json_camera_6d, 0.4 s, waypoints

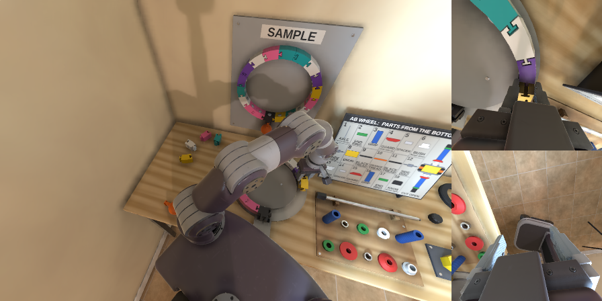R 458 486 462, 0 58 81, -25 79 -56, 94. L 353 120 803, 1 59 81, 100 -4 2, 31. Base. Head 40 54. Camera 1495, 0 -59 -81
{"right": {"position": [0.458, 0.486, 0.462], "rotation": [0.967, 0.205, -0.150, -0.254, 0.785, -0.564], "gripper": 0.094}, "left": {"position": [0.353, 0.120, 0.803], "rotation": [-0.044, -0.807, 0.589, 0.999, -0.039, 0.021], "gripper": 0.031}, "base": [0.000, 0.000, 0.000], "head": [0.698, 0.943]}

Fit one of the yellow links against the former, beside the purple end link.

{"right": {"position": [0.458, 0.486, 0.462], "rotation": [0.967, 0.205, -0.151, -0.254, 0.786, -0.563], "gripper": 0.094}, "left": {"position": [0.353, 0.122, 0.803], "rotation": [-0.041, -0.812, 0.582, 0.999, -0.034, 0.023], "gripper": 0.000}, "base": [0.000, 0.000, 0.000], "head": [0.695, 0.942]}
